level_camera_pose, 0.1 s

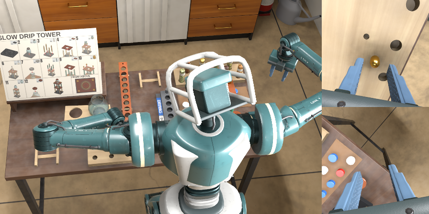R 545 1488 1254, 0 100 -1, 88 0 -47, 44. L -135 1646 989, 1 100 0, 19 0 -98, 40. Base. Camera 1708, 2 81 59, 100 -3 0
R636872564500600499588500453044 L466912497501600500519500402040 B500500500

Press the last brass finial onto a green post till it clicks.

L466916497501600500519500402040
